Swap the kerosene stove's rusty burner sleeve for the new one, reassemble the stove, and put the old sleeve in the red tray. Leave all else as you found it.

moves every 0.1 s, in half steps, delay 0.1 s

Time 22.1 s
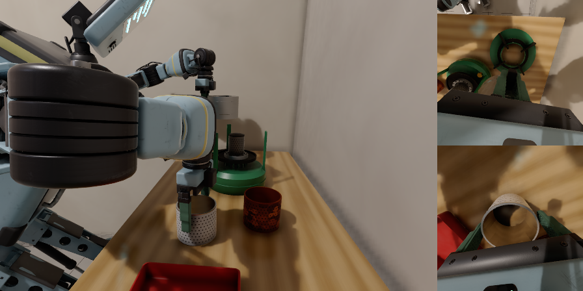C515 R489580373499600500527500596110e472510300 L484530506500600500527500596016e417493541

R500502500
R500498500
R500492500
R501476503
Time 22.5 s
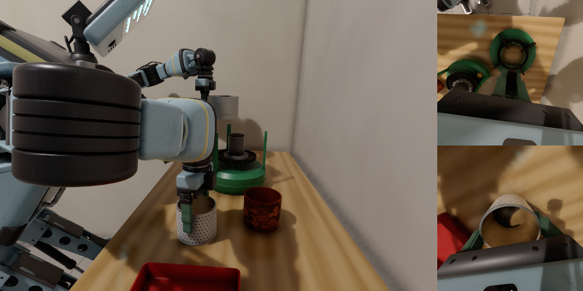C515 R490580374499600500527500596094e473510300 L484530506500600500527500596016e417492541

R502456510
R510436526
R516422542e521456540
R519416555
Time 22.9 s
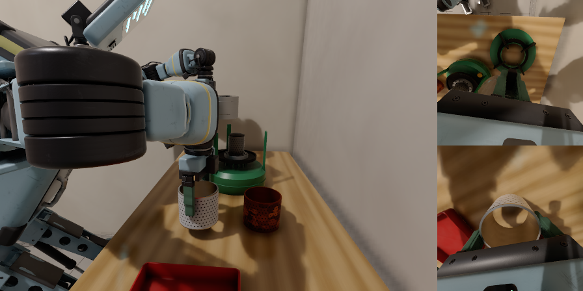C515 R491567379499600500527500596094e475504304 L484530506500600500527500596016e417493541

R520416557
R521418555
R521420555
R520418557
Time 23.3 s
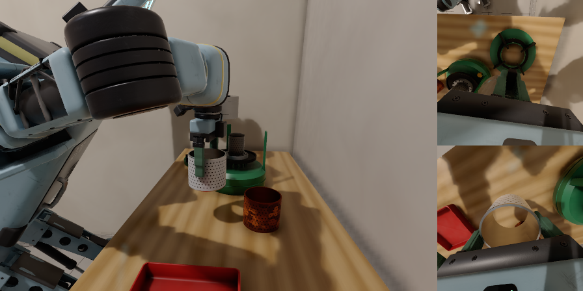C515 R495551390499600500527500596094e479497313 L484530506500600500527500596016e417493541

R520420559e513454560
R521420562e510452566
R522426564e509456574
R527444573
